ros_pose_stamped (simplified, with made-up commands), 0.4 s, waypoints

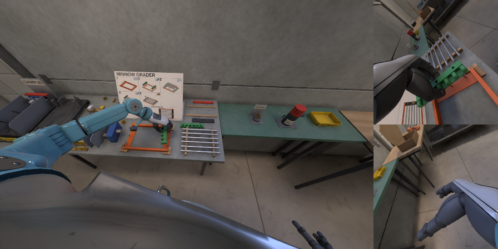R 212 -399 922, 84 22 -49, -1 -91 -42, 96, tips 15 -12 123, 21 106 124, 4 106 125. L 437 271 942, 7 1 -100, -40 92 -2, 25, tips 15 -27 124, 23 -67 125, 7 -67 125. Base. Head 18 52. Camera 98 24 1511, 58 19 -79, 32 -95 0
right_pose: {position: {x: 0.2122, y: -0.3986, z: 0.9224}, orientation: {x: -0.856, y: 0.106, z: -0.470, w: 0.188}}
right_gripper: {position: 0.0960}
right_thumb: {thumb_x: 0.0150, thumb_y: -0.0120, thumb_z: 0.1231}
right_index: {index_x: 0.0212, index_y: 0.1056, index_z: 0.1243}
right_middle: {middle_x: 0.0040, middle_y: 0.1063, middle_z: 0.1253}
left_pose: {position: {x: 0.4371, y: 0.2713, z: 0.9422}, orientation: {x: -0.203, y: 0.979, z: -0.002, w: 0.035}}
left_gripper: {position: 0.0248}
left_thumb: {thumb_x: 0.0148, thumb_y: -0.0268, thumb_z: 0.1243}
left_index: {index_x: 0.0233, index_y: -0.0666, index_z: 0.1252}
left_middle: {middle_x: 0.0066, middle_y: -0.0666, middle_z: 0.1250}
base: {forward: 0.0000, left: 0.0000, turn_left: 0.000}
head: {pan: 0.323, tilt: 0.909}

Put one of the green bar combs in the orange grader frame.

right_pose: {position: {x: 0.2121, y: -0.3986, z: 0.9225}, orientation: {x: -0.856, y: 0.106, z: -0.470, w: 0.188}}
left_pose: {position: {x: 0.4420, y: 0.2624, z: 0.9234}, orientation: {x: -0.134, y: 0.991, z: 0.002, w: 0.002}}
left_gripper: {position: 0.0103}
left_thumb: {thumb_x: 0.0164, thumb_y: -0.0440, thumb_z: 0.1198}
left_index: {index_x: 0.0225, index_y: -0.0586, index_z: 0.1230}
left_middle: {middle_x: 0.0060, middle_y: -0.0587, middle_z: 0.1221}
base: {forward: 0.0000, left: 0.0002, turn_left: 0.000}
head: {pan: 0.321, tilt: 0.909}
